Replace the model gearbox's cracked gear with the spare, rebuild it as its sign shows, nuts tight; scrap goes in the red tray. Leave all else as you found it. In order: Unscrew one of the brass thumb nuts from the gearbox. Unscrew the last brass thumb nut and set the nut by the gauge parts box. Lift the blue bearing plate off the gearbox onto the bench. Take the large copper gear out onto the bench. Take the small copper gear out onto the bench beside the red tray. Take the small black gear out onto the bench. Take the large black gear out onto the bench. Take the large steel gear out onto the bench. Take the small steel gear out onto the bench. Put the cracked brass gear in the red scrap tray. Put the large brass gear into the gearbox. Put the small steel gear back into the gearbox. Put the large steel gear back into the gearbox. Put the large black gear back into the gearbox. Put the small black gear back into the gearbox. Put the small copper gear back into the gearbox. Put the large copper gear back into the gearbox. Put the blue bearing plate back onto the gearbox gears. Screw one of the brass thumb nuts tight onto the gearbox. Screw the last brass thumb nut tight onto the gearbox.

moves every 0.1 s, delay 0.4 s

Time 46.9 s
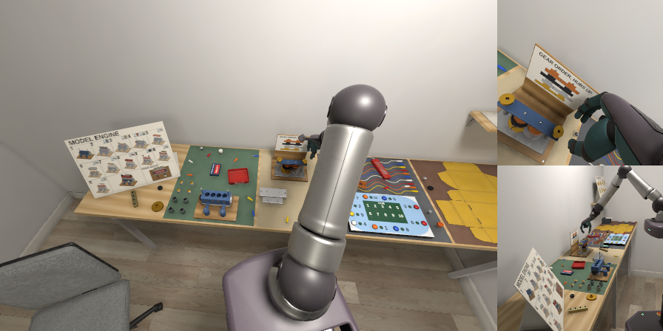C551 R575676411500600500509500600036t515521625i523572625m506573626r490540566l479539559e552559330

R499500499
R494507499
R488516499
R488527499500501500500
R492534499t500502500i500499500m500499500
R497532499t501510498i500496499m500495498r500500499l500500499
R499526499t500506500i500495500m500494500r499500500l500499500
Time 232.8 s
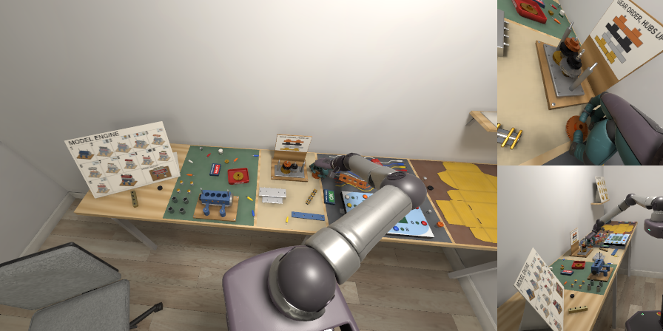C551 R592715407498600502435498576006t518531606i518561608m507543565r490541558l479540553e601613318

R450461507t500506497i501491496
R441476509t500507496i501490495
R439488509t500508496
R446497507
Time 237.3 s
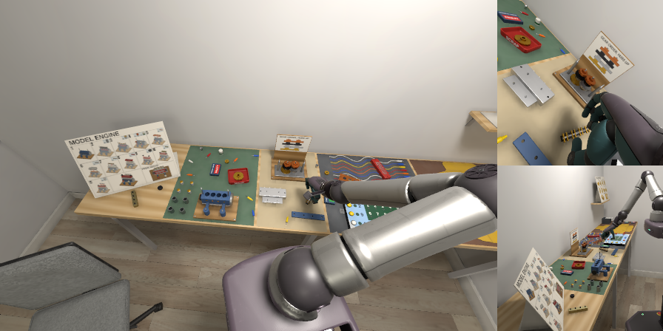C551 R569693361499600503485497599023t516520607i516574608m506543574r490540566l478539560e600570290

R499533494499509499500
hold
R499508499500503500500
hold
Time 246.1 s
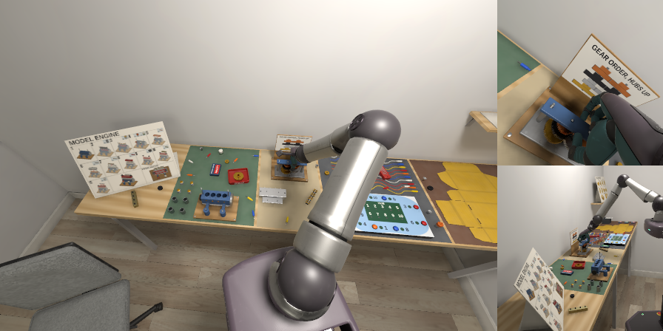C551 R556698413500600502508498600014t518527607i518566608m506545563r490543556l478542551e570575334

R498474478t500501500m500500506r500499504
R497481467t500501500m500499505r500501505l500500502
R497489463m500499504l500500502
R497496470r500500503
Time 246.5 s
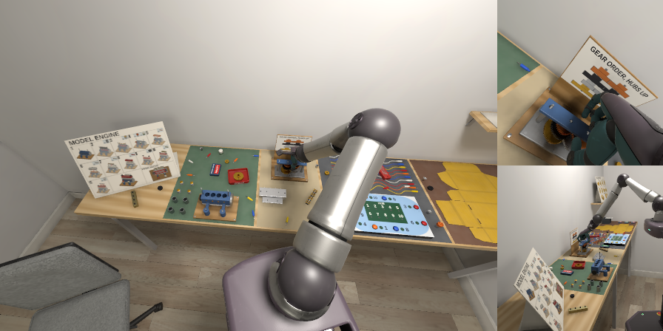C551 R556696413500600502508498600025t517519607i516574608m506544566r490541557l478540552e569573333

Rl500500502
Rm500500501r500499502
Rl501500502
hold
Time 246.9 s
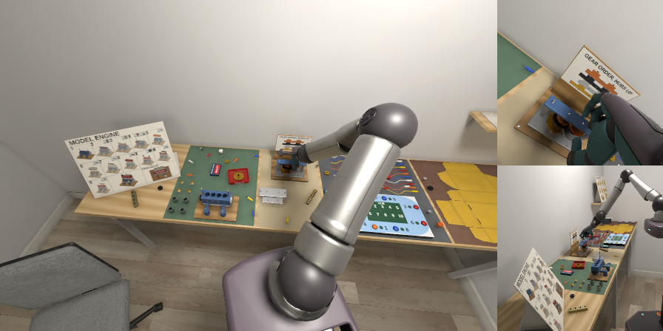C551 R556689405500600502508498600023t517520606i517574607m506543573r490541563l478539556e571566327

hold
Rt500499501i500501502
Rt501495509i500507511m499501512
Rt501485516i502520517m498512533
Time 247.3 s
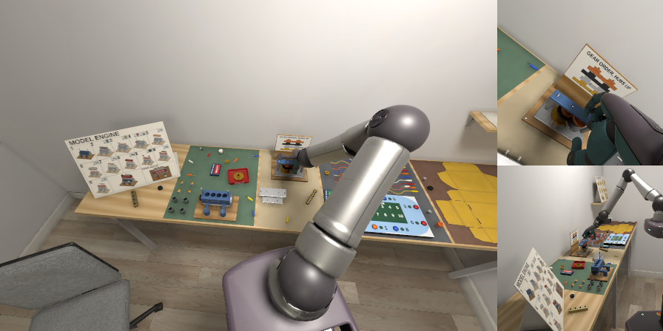C551 R555689401500600502508498600023t517520606i517574607m506543574r490540566l479539559e574566324

Rt501475515i504525513m499542546
Rt501474507i506521504m501555535
Rt499484501i505510500m502548515
Rt497493499i503504500m501526502
hold
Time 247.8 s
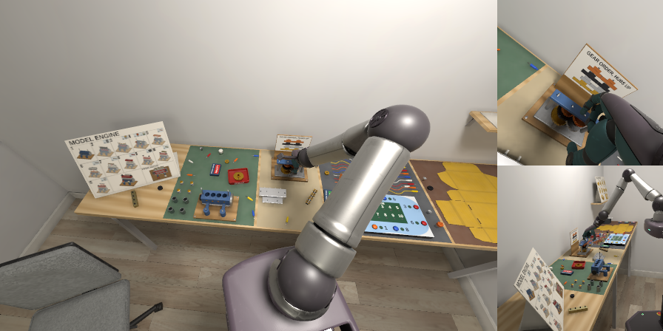C551 R555689400500600502508498600045t518510620i517590623m505549600r490540566l479539559e574566324

hold
R494495501501498500500t499511501i500490501m500488500
R486491504500496500500i500489500
R470491510500492500500t500514501i500490500m500489500
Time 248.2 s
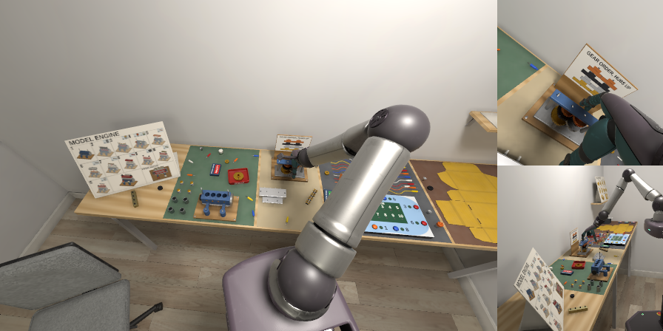C551 R555689400500600502508498600096t516488623i523605624m506605626r490540566l479539559e574566324

R455494515500489500500t500511500i501491500m500489500
R443497520500486500500t500511500i501489500m500488500e466501521
R437498521500484500500t500511500i500490500m500488500e461503524
R434498522500484500500t500511500i500490500m500488500e455503524
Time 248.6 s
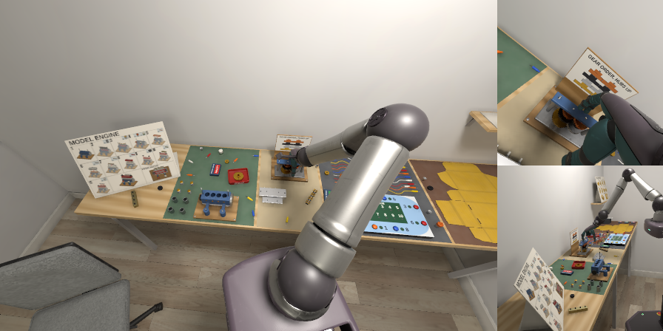C551 R553688401500600502506498600081t515499624i523593626m506595626r490540566l479539559e573565325

R434499522500483500500t500510500i500489500m500489500e450503523
R434499523500483499500t500507500i500495500m500494500e445505522
R434499523500483499500t500502500i500496500m500497500
R434499523500483500500i500497499m500498499
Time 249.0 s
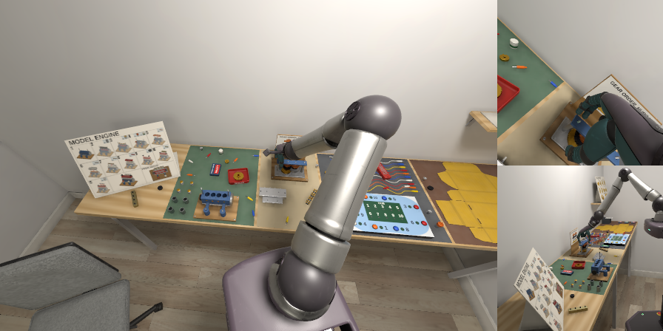C551 R535687408500600502490498600054t515513625i524581626m506581626r490540566l479539559e563564330

R434499523500484500500t500505499i499495499m500496499r500500499l500500499
R434499523500484500500t500502500i500499500m501500500r499500500l500500501
R434498523500483500500i500501500
R434500523500483500500t500499500l500500501
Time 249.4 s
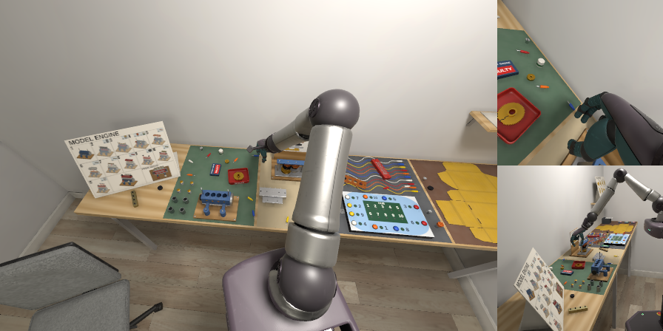C551 R514687416500600501472499596038t515520625i524573626m506572626r490540566l479539559e546565338

R436504522500483500500i500501500
R441517520500483500500e458538513
R449531517500484500500
R463544513500484500500
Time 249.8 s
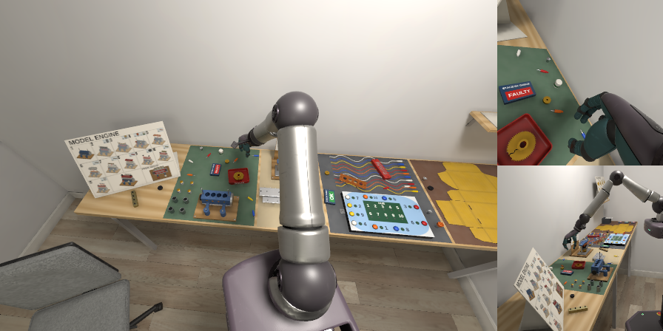C551 R493687423500600501455499589034t515522625i524571625m507572625r490540566l479539560e526569342

R476550508500486500500
R488546504500488500500
R496538502500491500500
R499524500
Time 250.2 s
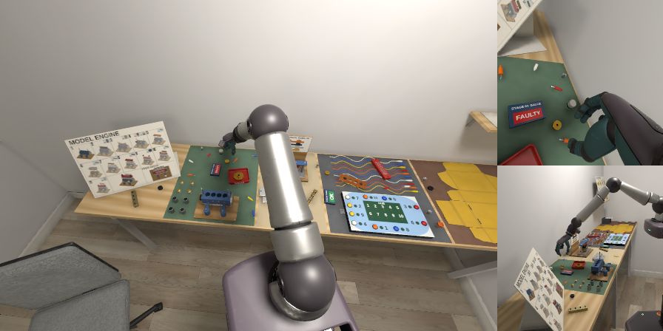C551 R475693430500600500439500579035t515522624i524572625m507572625r490540566l479539560e512580346

hold
hold
hold
hold
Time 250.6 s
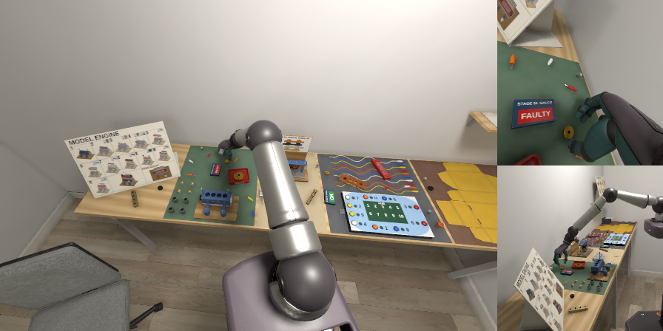C551 R470707432501600500429501570035t515522624i524572625m507572625r490540566l479539560e511596351

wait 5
R501504500
R501510500
R501514500
R501514499
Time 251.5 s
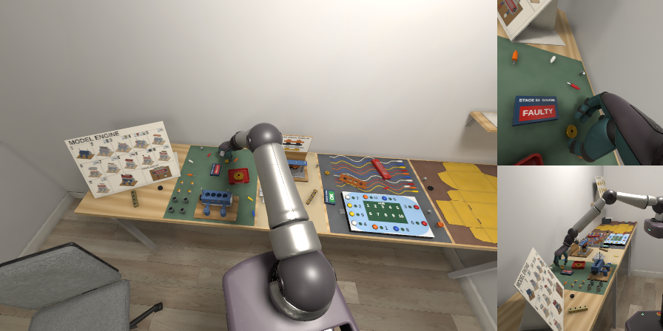C551 R470709432501600500428501569035t515522624i524572625m507572625r490540566l479539560e512599352

R502511499t500505499i500498499m499497499l500500499
R502507499t500505500i500496500m500495500
Rm500495500
R501502499t500503501i500497501m500496501l501500500
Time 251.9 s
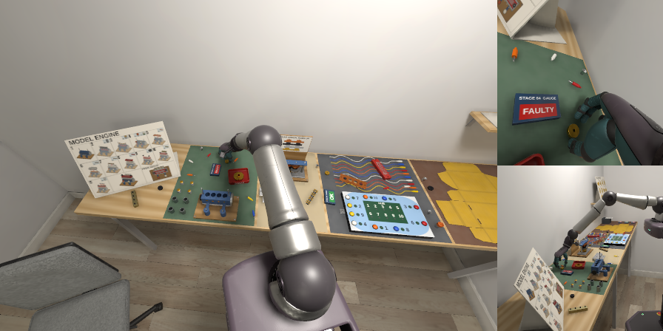C551 R470713432501600500428501569035t515522624i524572625m507572625r490540566l479539560e512601352

Rt500503500i500496500m500495500
Rt500504500i500495500m500495500
Rt500505500i500494500m500494500
Rt500499500i500495500m500499500
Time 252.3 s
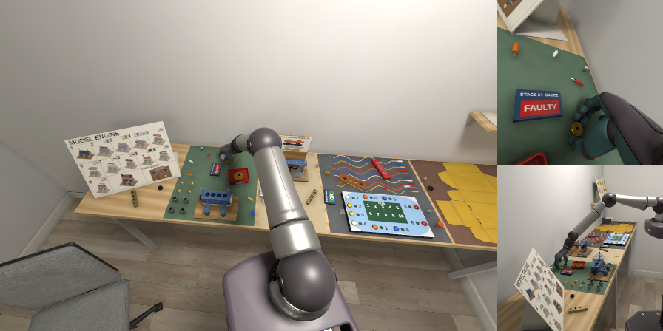C551 R470715432501600500428501569026t515527624i524568625m507567625r490540566l478539559e512604353

Rt500503499i500498499m500498499
Rt501511497i499497499m500495498r500500498l500500499
R501494499t501512497r501500497l500500497
R501484499t501512497i499495499m499495498l501500497
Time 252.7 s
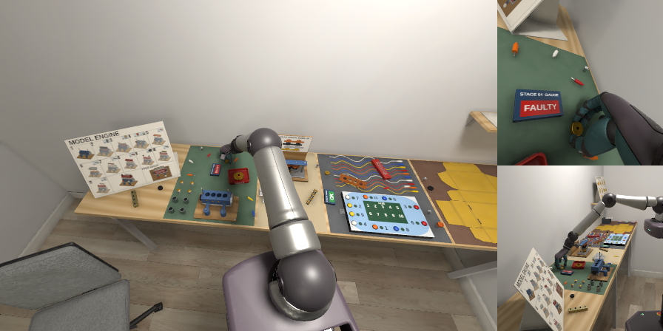C551 R470715432501600500428500570019t515529625i524563626m506562626r490540566l479539559e512604353

R501470499500498501500t501512497i499494498m499494497r500500497
R502458499500494501500t501512497i499493498m500493497r500500497l501501498
R507447498500488500500r500500497l500500498
R515441495500484500500r500500497l500500498
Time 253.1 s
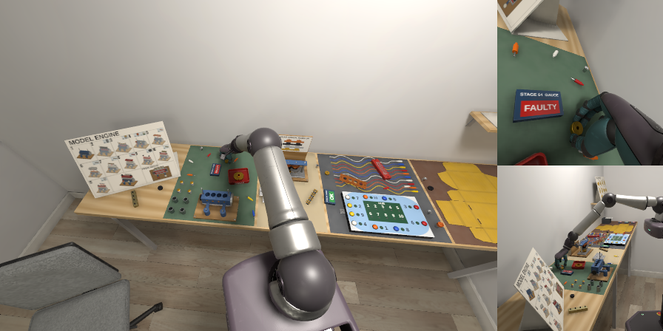C551 R470715432501600500428501569017t515531624i524563626m507562626r490540564l479539557e512604353

R527443492500481500500r500500497l500500498e523464493
R541453489500480500500t501514496i499493498l500501498e531470494
R553467486500479500500t501516495i498492497m499493497r500501498l500501498e538479497
R562482484500479500500t501517495i498491497m499492497e543488498
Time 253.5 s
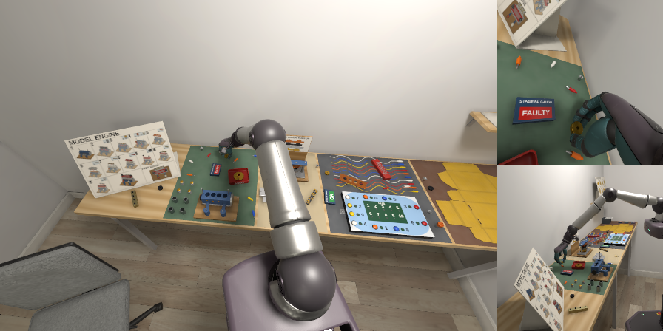C551 R471702432500600500423500564016t515531624i524563626m507561625r490540561l479540555e514596352

R567492483499479501500l500501499e544497500
R568497482499479501500r499501499
R568498482499479500500l500501499
R568499482500479500500
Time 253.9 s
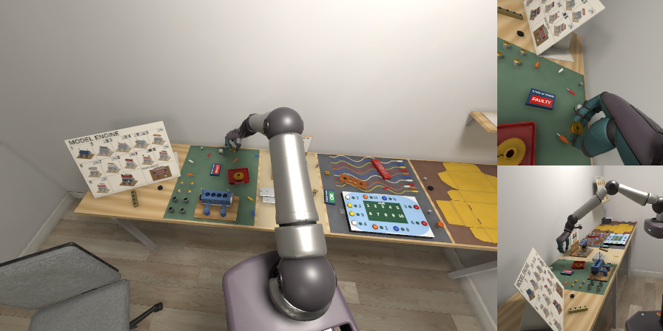C551 R483687429501600501411500545016t515531624i524562625m506561625r491540558l479540552e523584349

R568499482500479500500r500502499
R568499482500479500500
R566499482499479500500
R561499484499481500500
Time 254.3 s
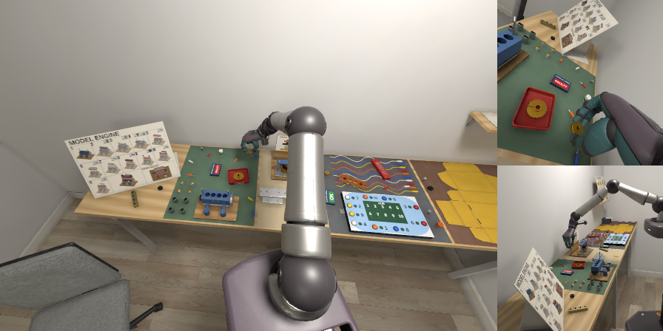C551 R505687423500600500403500523016t515531624i524562625m506561625r490541557l478542551e537583349

R553500486499484500500
R541501489500487500500
R528502491500491500500
R515501495
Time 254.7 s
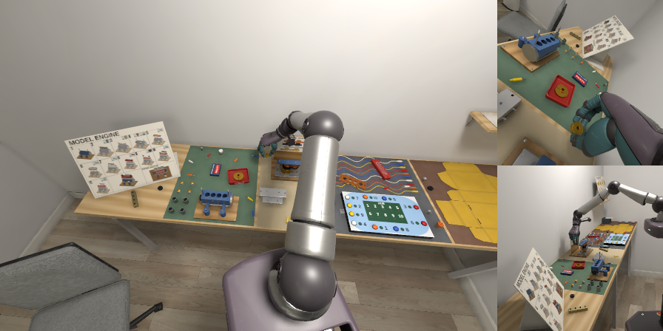C551 R526687418500600500400500500016t515531624i524562625m506561625r490543556l478542551e548586348

hold
hold
hold
hold
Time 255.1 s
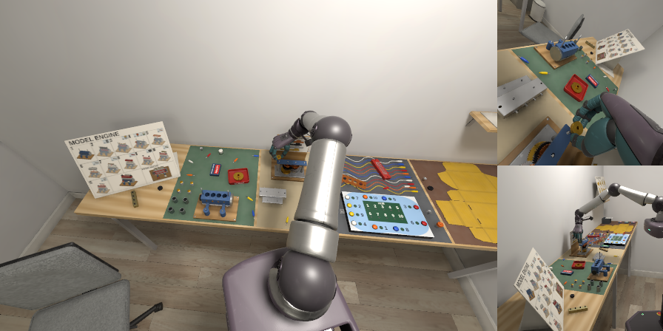C551 R539687415500600500401500486016t515531624i524562625m506561625r490543556l478542551e555590348

hold
hold
R499499498
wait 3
R499501498
R499502498
R499503498
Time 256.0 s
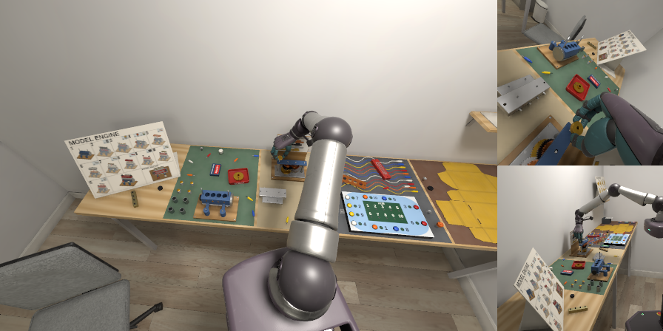C551 R540687414500600500401500485016t515531624i524562625m506561625r490543556l478542551e555591348

R500504498
R500504498
R500504499
R500504499
R499504499
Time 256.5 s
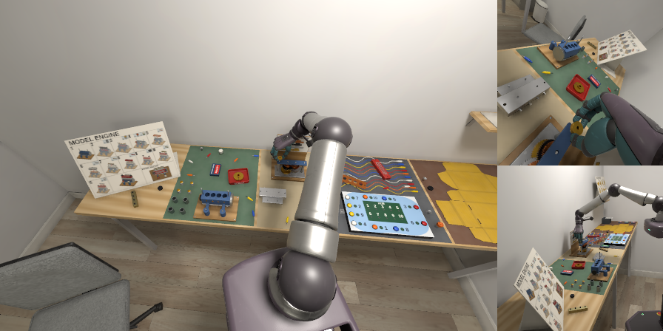C551 R540688414500600500401500485016t515531624i524562625m506561625r490543556l478542551e555591348

hold
R499501499
hold
hold
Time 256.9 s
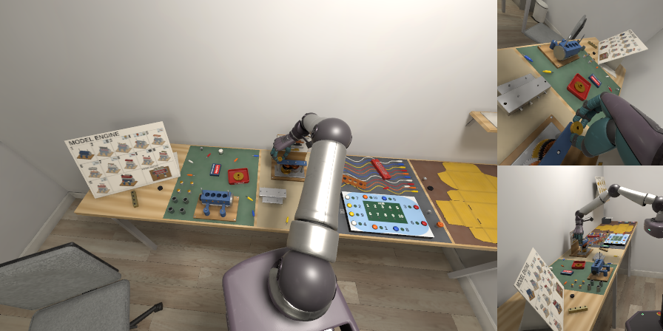C551 R540690414500600500401500485016t515531624i524562625m506561625r490543556l478542551e555592348

R499500499500522500500e502482493
R499500499500544500500
R499499498500562500500
R499499498500569500500
R499499499500572500500
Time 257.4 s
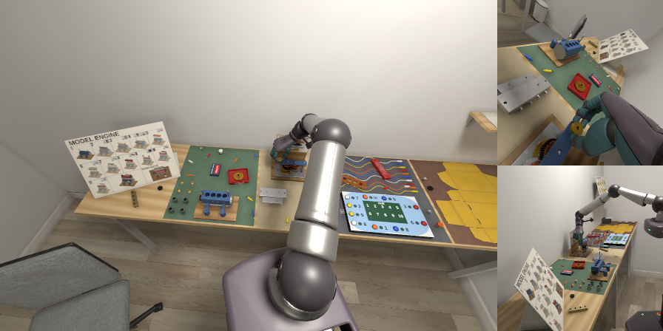C551 R540690414500600500401500485016t515531624i524562625m506560625r490543556l478542551e555592348

R499499499500573500500t502518494m500495498e497461479
R499499498500571500500
R499500497500568499500t502517495i499495498
R500499496500551499500t502508498i500498499m500499499
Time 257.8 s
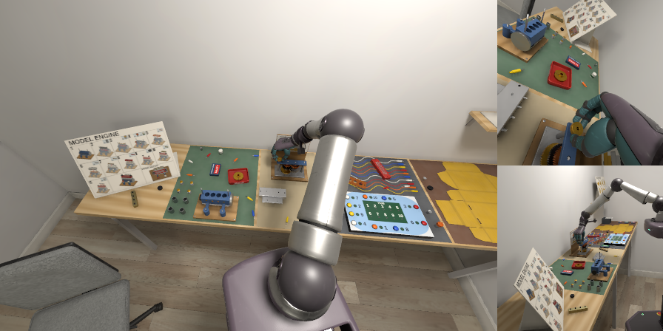C551 R539690415500600500408500539016t514530625i524561625m506560625r490543556l478542551e557580343

R500498496499531499500t502500500i500502500m500501500
Rt502497500i500503500m500502500
R499498498500505500500t502495500i500504500m500503499
Rt501497500
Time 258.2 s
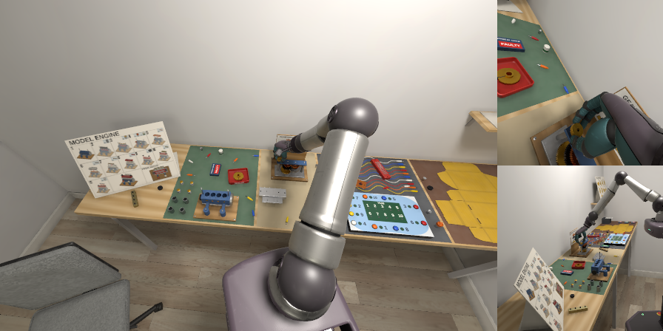C551 R539690415500600501462499592016t513528625i523559624m506559625r490543556l478542551e558569337

Ri500501500m500501500
hold
hold
hold
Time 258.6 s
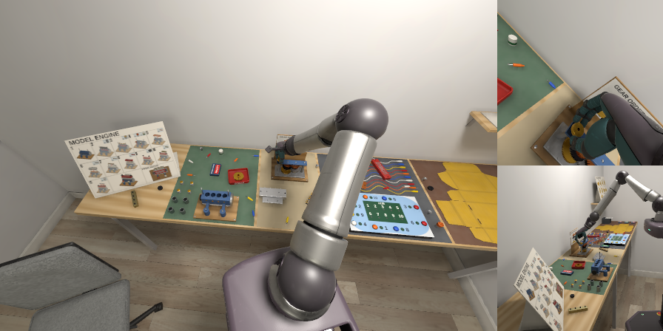C551 R540690414500600500488500599022t514526624i524563625m506563625r490543556l478542551e561569335

hold
R501499498
hold
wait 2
R491500490
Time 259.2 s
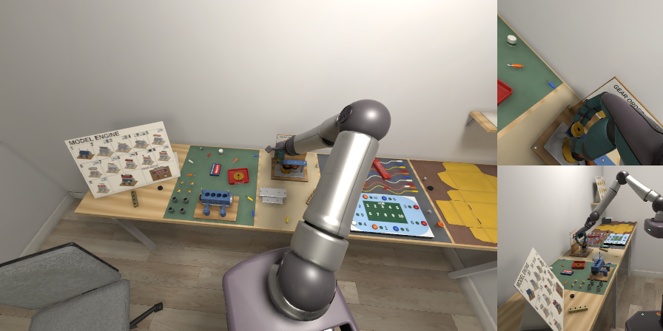C551 R539690414500600500488500599025t514525624i524564625m506564625r490543556l478542551e562569334

R484500484
R492500489
R507500496m500494498
R526501497m500490497
R536501496m500488496
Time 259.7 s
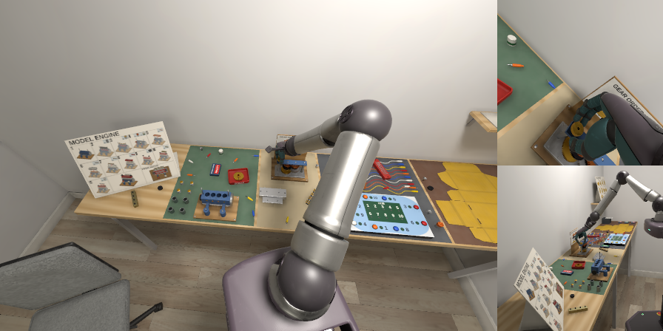C551 R539690414500600500488500599025t514525624i524564625m506565625r490543556l478542551e563569334

R528502510m500487496
R512502528i498492499m500491497
R490500524i498490498m500501501
R476497506t500501500i499498500m500506502r500499502l500499501
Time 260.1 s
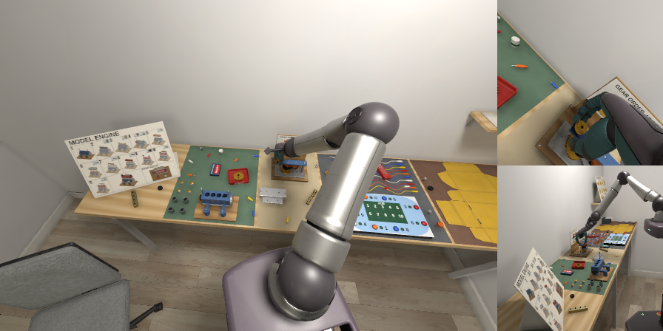C551 R539690412500600500488500599029t514525624i524566625m506571627r490543556l478542551e566570332

R470496497t500502500i500502501m500507502r500498506l501498505
R468498501t502502500
R471499495t506504500r500499504e492500503
R479500478t508508499r500500502l500500502e521501491
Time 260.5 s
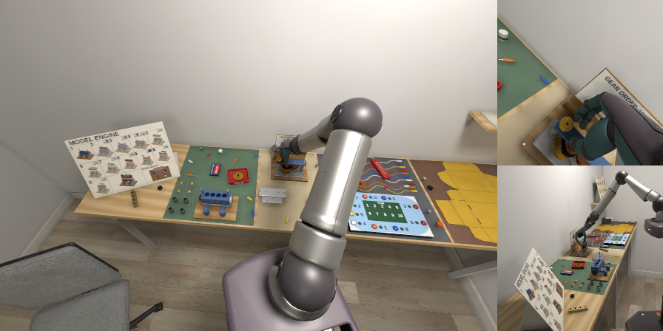C551 R544691418500600500488500599022t514524624i524564625m506559623r490543556l478542551e555569337

R495498468t506512499e543501482
R514497479t501503500r500500502l500500502e534501485
R527497496t499500500e515500493
R538499501t498498500m500498499r500500502e511500494
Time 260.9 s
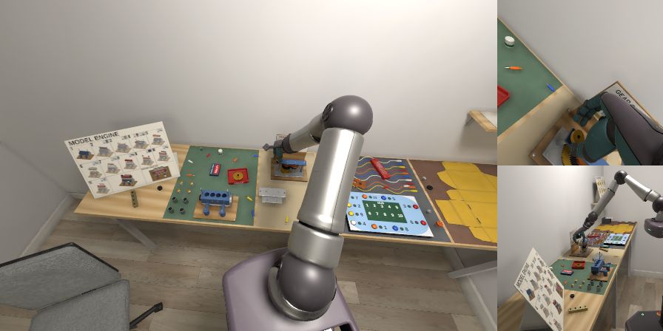C551 R536690418500600500488500599032t511518625i524565626m506566625r490541562l479540555e553569338

R542500503m499494498r500499501l500500501
R526501517m499491497
R507500529i498492498
R485499519m500499500
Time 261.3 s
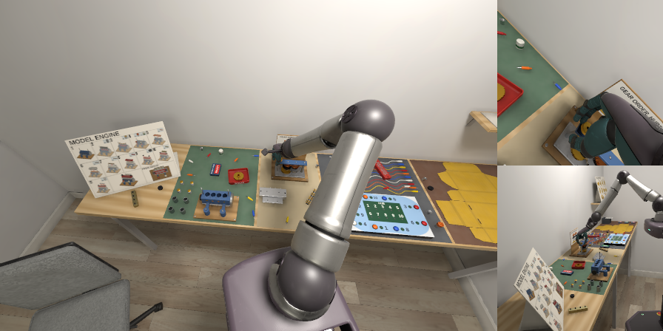C551 R536690411500600500487500599025t516528624i524566626m507572627r490541564l478540558e564569334

R473498503i500499500m500502501r500500501l501499501
R468498499i500501500
R467498499t504501500
R474499485t507504500
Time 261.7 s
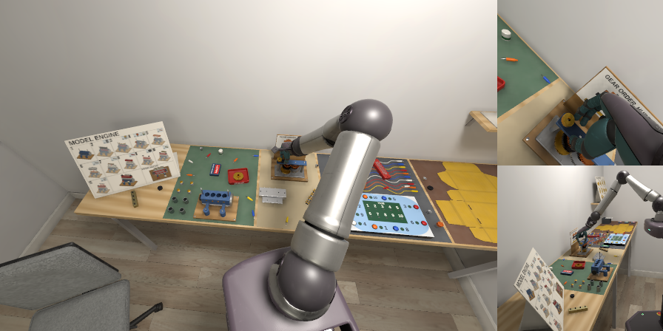C551 R545691415500600500488500599024t515527624i524566626m506565624r490540565l478540558e559569335

R486499469t509510499
R509499474t504507499
R525497492t500502500
R536498500t498500500
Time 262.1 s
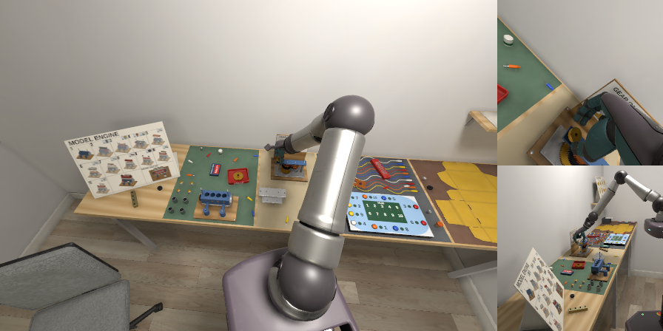C551 R537690417500600500488500599033t509519625i524566625m506566625r490540566l479539559e553568338

R541500500500500500500t498499500m500494498
R528500513m500491498
R511500529i499493499
R488500522i499492499m500499500
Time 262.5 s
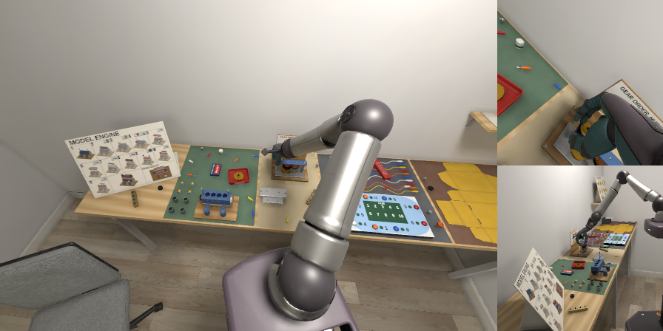C551 R536690411500600500488500599026t517528624i523566625m507572627r490540566l479539559e563569334

R475498505i500498500m500501500
R468498499m500502500
R467498500i500501500
R472499487500500500500t507502500
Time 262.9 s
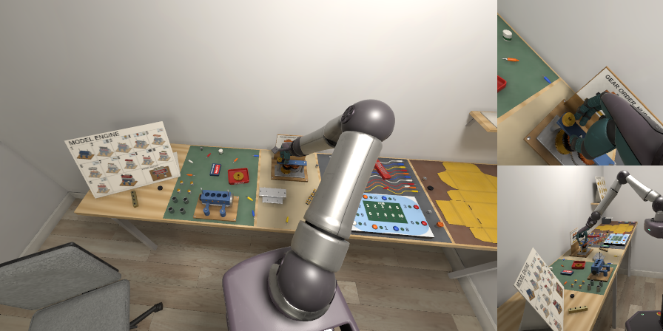C551 R546690415499600500488500599024t515528624i524567625m507565625r490540566l479539559e561569335

R484499470t510509500
R506498474t506509499
R524497490t500502500
R535498499
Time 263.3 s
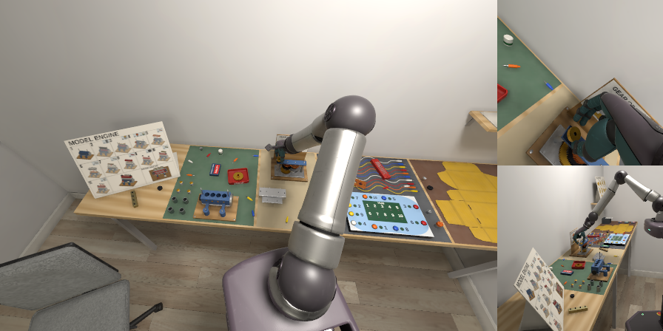C551 R538690417500600500488500599031t508520624i524566625m507566625r490540566l479539559e553568338

R541500499t498499500m499495499
R528501513m498492498
R510501529m499493498
R485500524i498492499m500499500
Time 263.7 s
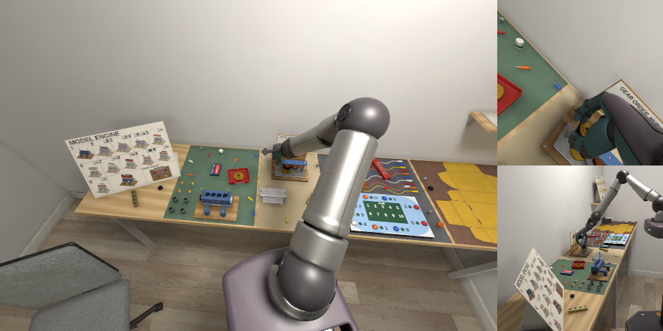C551 R536690411500600500487500599026t517528624i524566625m507571626r490540566l479539559e561568334

R472498507i500498500
R479498489m500502501
R490498483i500501500
R497498487t508504500
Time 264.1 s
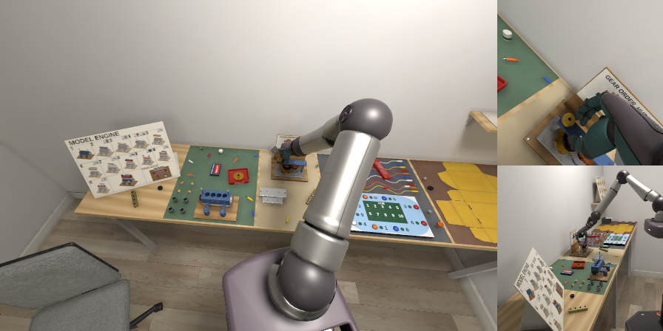C551 R545690415500600500488500599024t515527624i524568625m506565625r490540566l479539559e560568335

R500499493t506504500
Rt502502500
Rt499500500
hold
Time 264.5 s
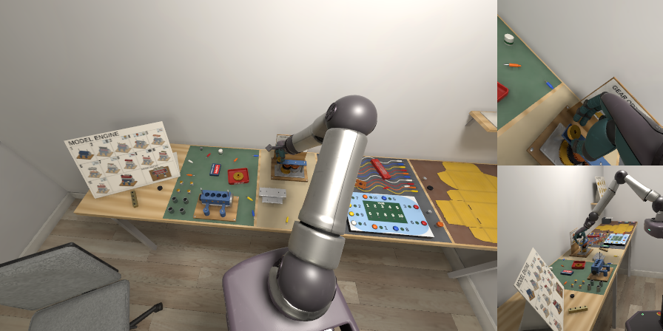C551 R540690416500600500488500599027t511524624i524566625m506566625r490540566l479539559e556568336

hold
R490500490e513503496
R484500484e518503494
R493500488e515503495
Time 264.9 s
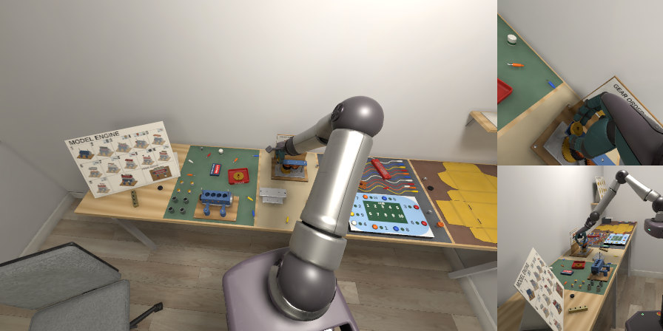C551 R540690414500600500488500599024t516528624i523566625m506566625r490540566l479539559e558568335

R509500497e506502498
R527501498m500493498e510502496
R536501497m500491497e513501494
R526501513i500499500m500490497e487501507
